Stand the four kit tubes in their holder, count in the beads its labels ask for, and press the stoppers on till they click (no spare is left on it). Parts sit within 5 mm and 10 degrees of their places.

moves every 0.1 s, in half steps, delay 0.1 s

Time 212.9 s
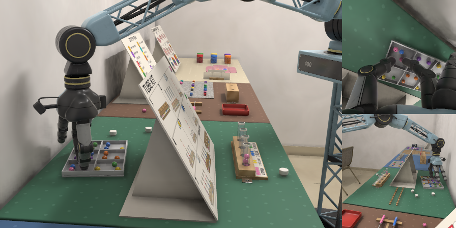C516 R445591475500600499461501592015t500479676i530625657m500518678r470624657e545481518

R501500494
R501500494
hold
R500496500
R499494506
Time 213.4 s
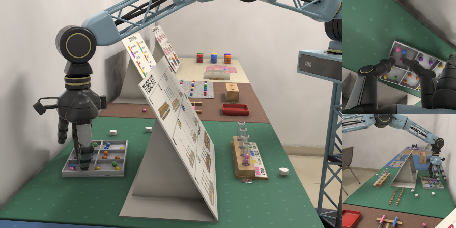C516 R446590473500600499461501592015t500479676i530625657m500518678r470624657e545481517

R498492510
R498492510
R499494506
hold
hold
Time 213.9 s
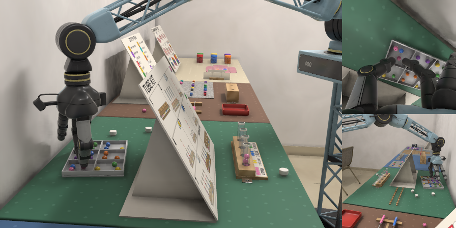C516 R445589475500600499461501592015t500479676i530625657m500518678r470624657e545479518

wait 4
R501510502
R503518503
R504520501
R502516499t500502500m500498500
R500512500t500506500m500495500
R500508500m500495500
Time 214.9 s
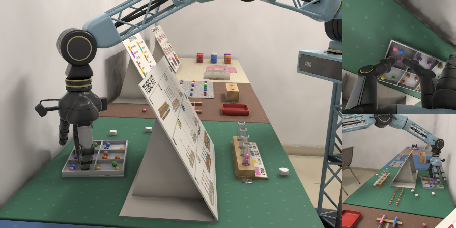C516 R446593475500600499461501592015t500480676i530625657m500518678r470624657e545481517

R500508502t500506500m500494500
Rt500501499m500499499
Rt500503498i500498501m500496498r500498502
Ri500497503r500495504
Rt500504499i500497503r500494505
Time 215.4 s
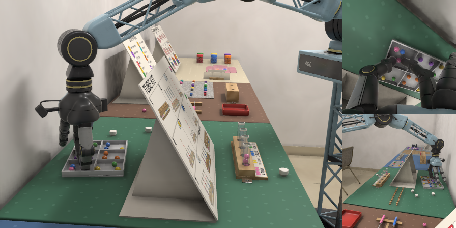C516 R446593475500600499461501592009t500482676i530624658m500514678r470624657e545481518

Ri500499501r500494505
hold
hold
hold
hold
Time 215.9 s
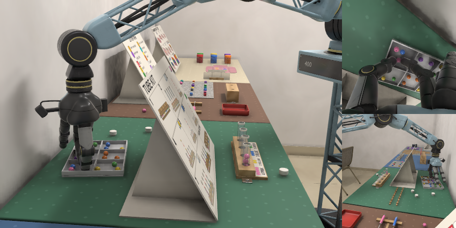C516 R446593475500600498461502592008t500482676i530620661m500514678r470617663e545481518

R499506504
R499504504
R499502504
R499500504
R500498502r500499501
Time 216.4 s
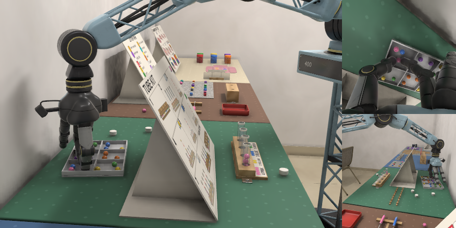C516 R446593475500600499461501592008t500482676i530620661m500514678r470617664e545481518

R500494500
R500480500
R500462500
R506432500
R513408497500498500500
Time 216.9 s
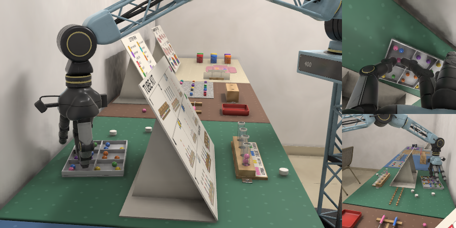C516 R446589475500600499461501592008t500483676i530620661m500514678r470616665e545478518

R524388496
R534380494500496498500
R543378492502496499500
R550378492502496499500
R555382487500496498500
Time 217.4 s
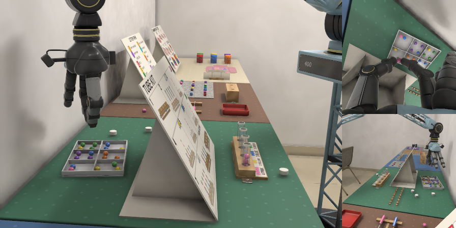C516 R453560474500600499459501591008t500483676i530620661m500514678r470616665e554456518

R561386487500496498500
R570392485500496498500
R579398483500496498500
R588408485502494499500
R600420487502494499500
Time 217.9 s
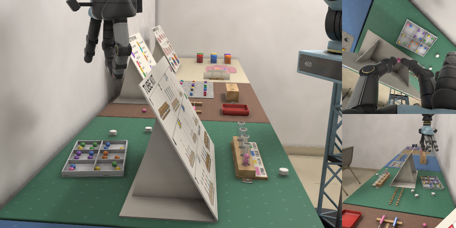C516 R468534471500600499456501590008t500483676i530620661m500514678r470616665e571433520

R613442486500496498500
R621464488500496498500
R626492493502494499500
R627516497502494499500
R623540505500496498500
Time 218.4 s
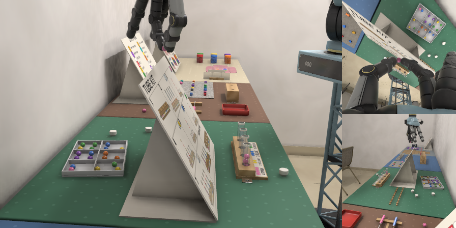C516 R499518467499600499452500588008t500483676i530620661m500514678r470616665e594412525

R615558509500496498500
R606572513500496498500
R598580513500496498500
R587590516500496498500
R578598516
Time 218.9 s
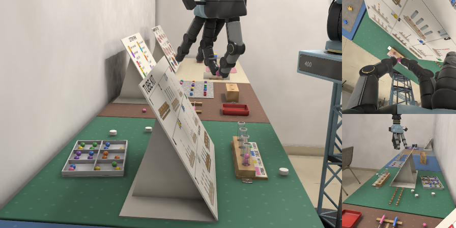C516 R529534469500600499448500586008t500483676i530620661m500514678r470616665e608403529

R566608515502496500500
R553612511
R537602507500498500500
R521588505
R509562504
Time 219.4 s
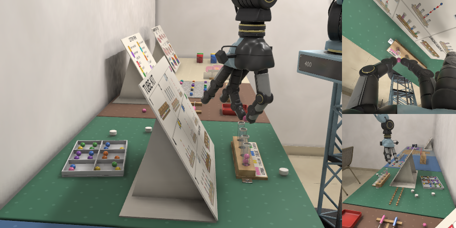C516 R545562472500600500446500584008t500483676i530620661m500514678r470616665e606408521

R503538503
R500516502e485508500
Re491502504
R500500500
hold
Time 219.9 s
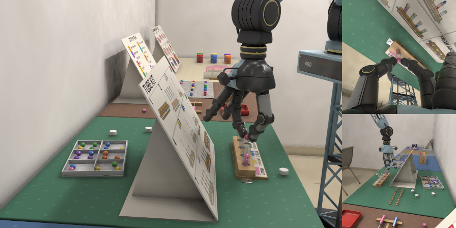C516 R546572473500600500446500584008t500483676i530620661m500514678r470616665e602411518

R500500500
hold
hold
hold
R500504500
R500508500
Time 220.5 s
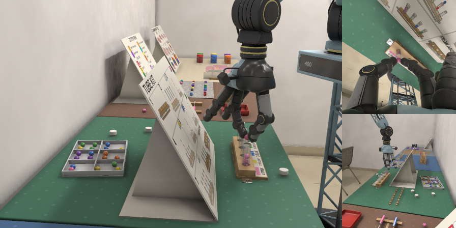C516 R546572473500600500446500584008t500483676i530620661m500514678r470616665e602411518

R500512500
R500512500m500497499
R500510502t500501500m500499500
R500506502t500499500m500501500
hold
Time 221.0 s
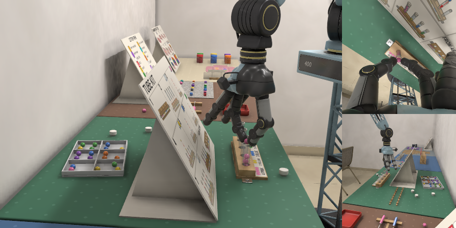C516 R546575473500600500446500584008t500483676i530620661m500514678r470616665e600413517

Rt500499500m500501500
Rt500497500i500501499m500503500r500502498
Ri500503497r500506495
Ri500504497r500507494
Ri500505496r500506495
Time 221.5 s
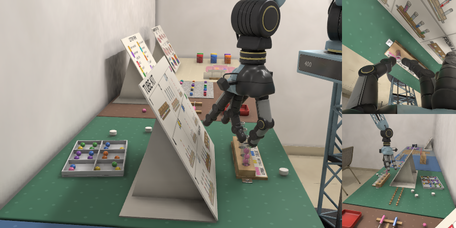C516 R546575473500600500446500584012t500481676i530620661m500517678r470616664e600413517

Rm500501500r500504497
Ri500502498
R500498500r500501499
R500484500i500502498
R500464500500498500500i500503497
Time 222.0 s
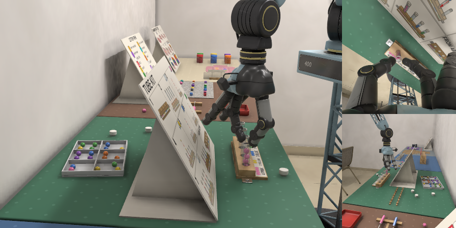C516 R546574473500600500446500584015t500480676i530622660m500519678r470624658e600413517

R500436500500494500500r500501499
R496412499500492500500
R487392501500486498500i500504496
R477382502500480498500
R458384504500476498500
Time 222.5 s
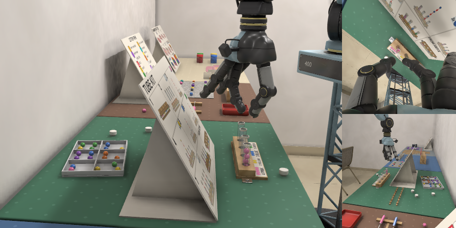C516 R544553473500600500439500579015t500480676i530622660m500519678r470625657e608405526

R443390504500474498500
R424404505500472498500i500503497
R409416510500472500500
R396430512500470500500
R389442513500468498500
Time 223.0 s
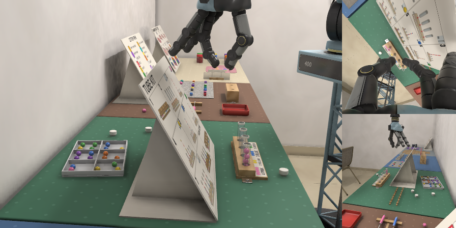C516 R526527475500600500422500562015t500480676i530621660m500519678r470625657e608400536

R382458511500468498500
R375472511500468500500
R373488511500466500500
R374504507500466500500i500503497
R375524503500466500500
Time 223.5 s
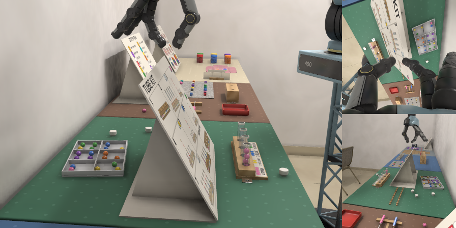C516 R498518478501600500408501539015t500480676i530621660m500519678r470625657e590409534

R380542500500468502500
R392564495498468501500i500503497
R405584490498468501500
R423602485500468502500
R440614483500470502500i500503497
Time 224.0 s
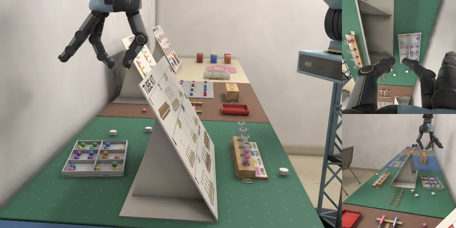C516 R466532477501600500400501506016t500480676i530619662m500519678r470625657e566431530

R459622481498470501500
R471626482498472501500i500503497
R481628485500474502500i500507494
R491626485500476502500
R497618489498480501500i500508493
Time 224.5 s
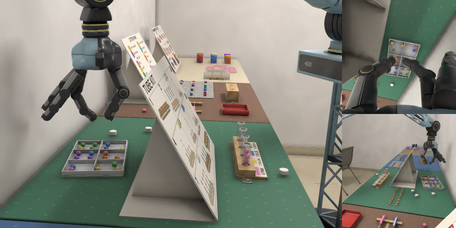C516 R457564473501600501402502481016t500480676i530620661m500519678r470625657e552453526

R498604493498484501500i500503497
R499578498500488502500
R500552498
R502524499498498501500
hold
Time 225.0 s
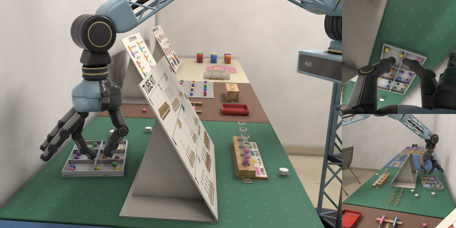C516 R457585471501600501405501470016t500480676i530625657m500519678r470625657e547466523

hold
hold
hold
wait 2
R502510500
R501520502
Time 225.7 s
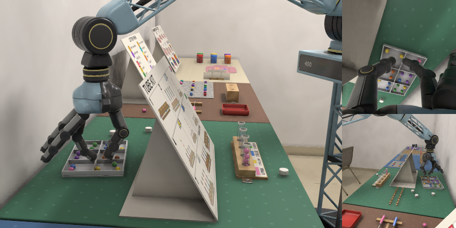C516 R457585471501600500405501470016t500480676i530625657m500519678r470625657e547465524

R501522502
R501516502
R504508501
R506504501
R506502501
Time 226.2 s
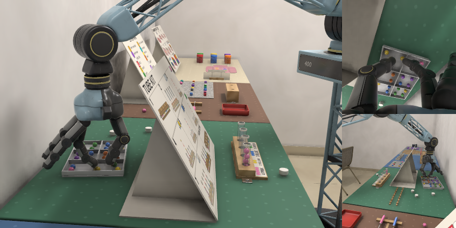C516 R457589472501600500405501470016t500480676i530625657m500519678r470625657e546467523

R505502503
R505502503
R508502502
R508500502
R506500501
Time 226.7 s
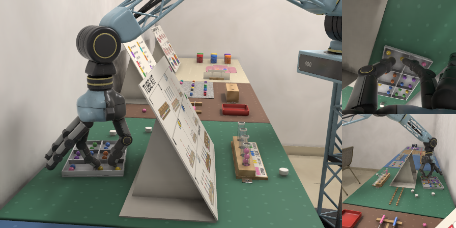C516 R459590472501600500405501470016t500480676i530625657m500519678r470625657e547466524

R505500503
R506500501
R508500502
R508500502
R507500504
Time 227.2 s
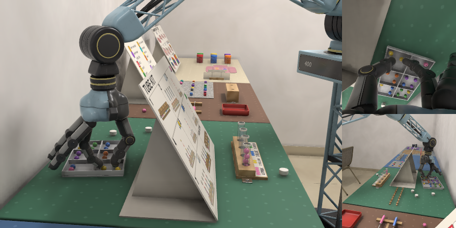C516 R460590473501600500405500470016t500480676i530625657m500519678r470625657e547464524

R505498503
R506498501
R506500501
R506500501
hold
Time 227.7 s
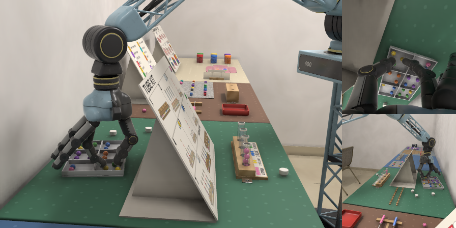C516 R462590473501600500405501470016t500480676i530625657m500519678r470625657e548462524

R500496500
R496494499
R492492498
R490492498
hold
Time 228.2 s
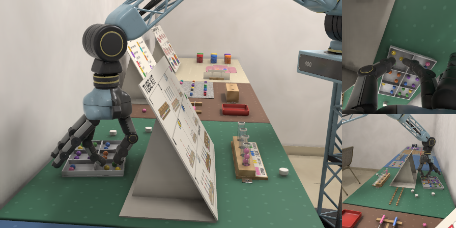C516 R462589473501600500405500470016t500480676i530625657m500519678r470625657e548462524

R498498500
hold
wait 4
R498508501
R495518503
R495520503
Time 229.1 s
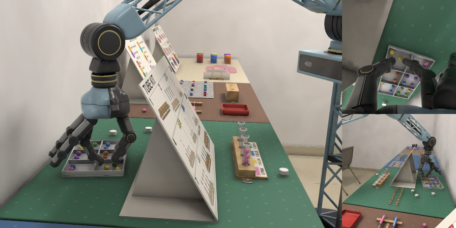C516 R461589473501600500405501470016t500480676i530625657m500519678r470625657e548463524

R498516500t500503500m500498500
R500512500t500506500m500495500
R500510500m500495500
Rt500506499m500496500
Rt500502499m500499499
